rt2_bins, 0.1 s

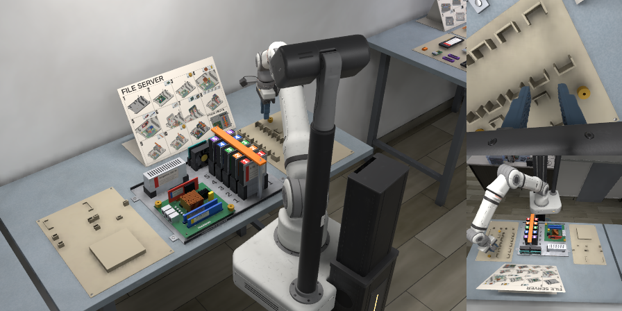R 573 -406 90, 0 1 -100, 84 -55 -1, 34. Base. Camera -610 945 1208, 57 -57 -59, -71 -70 -1

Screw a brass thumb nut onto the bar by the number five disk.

0 134 115 122 127 128 142 177 128 128 128
